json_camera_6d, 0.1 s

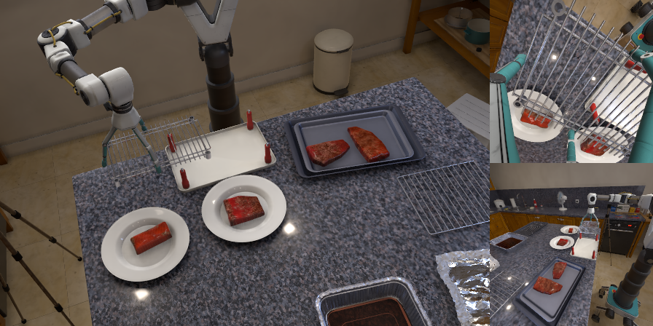R -358 -21 1603, 1 70 71, 93 -26 24, 175, tips 0 -97 198, 100 58 187, -100 57 188. Base. Camera 1258, -7 -68 -73
{"arm": {"position": [-0.358, -0.021, 1.603], "rotation": [-0.355, -0.664, 0.658, 0.935, -0.260, 0.242], "gripper": 0.175, "thumb": [0.000, -0.097, 0.198], "index": [0.100, 0.058, 0.187], "middle": [-0.100, 0.057, 0.188]}, "base": [0.000, 0.000, 0.000]}

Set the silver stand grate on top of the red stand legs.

{"arm": {"position": [-0.300, -0.041, 1.619], "rotation": [-0.347, -0.670, 0.656, 0.938, -0.263, 0.228], "gripper": 0.175, "thumb": [0.000, -0.086, 0.202], "index": [0.082, 0.049, 0.195], "middle": [-0.082, 0.049, 0.196]}, "base": [0.000, 0.000, 0.000]}
